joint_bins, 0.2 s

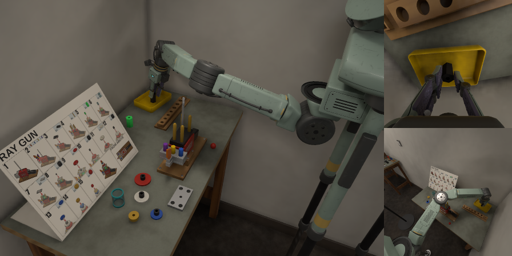R joints -16 105 110 64 77 66 -36, 922 -166 826, 27 -5 -96, 18 98 0, 25. Torso joints 613. Base. Camera 244 870 1571, 33 -72 -61, -89 -45 6

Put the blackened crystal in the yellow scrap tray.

128 127 128 127 128 128 128 76 128 128 128 128
